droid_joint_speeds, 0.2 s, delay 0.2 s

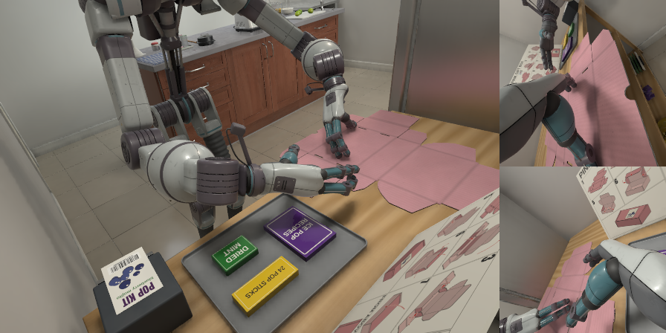R joints 38 13 -2 80 79 -74 23, 752 -91 982, -25 94 -24, 96 21 -19, 119, tips 21 -14 152, 30 130 154, 6 130 154. L joints 35 44 -40 113 38 -52 -28, 655 166 883, 47 19 -86, -41 91 -2, 119, tips 20 40 133, 29 -156 133, 6 -156 136. Torso joints 546. Base. Camera 1120 -558 1363, -68 49 -54, 65 75 -14

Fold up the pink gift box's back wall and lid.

[0.12, -0.06, 0.00, -0.30, 0.09, -0.01, -0.17, 0.00, 0.000, 0.000, 0.000, 0.000, 0.000, 0.000, 0.000, 0.000, 0.000, -0.21, 0.02, 0.08, 0.11, -0.37, 0.29, 0.05, 0.00, 0.000, 0.000, 0.000, 0.001, -0.001, 0.005, 0.000, 0.000, 0.000, 0.000, 0.000, 0.000, 0.00]
